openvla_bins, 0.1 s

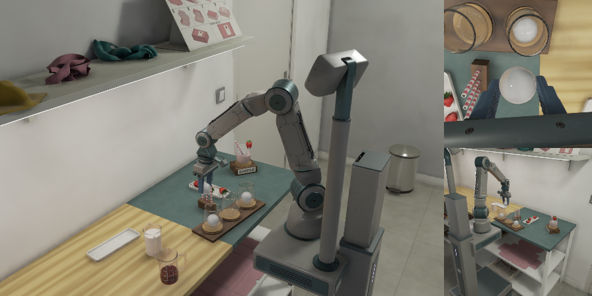R -69 159 1658, -6 89 45, -53 35 -77, 47. Base. Camera 1015, -2 -91 -42

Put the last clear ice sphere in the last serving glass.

145 128 136 126 131 126 100 128 128 128
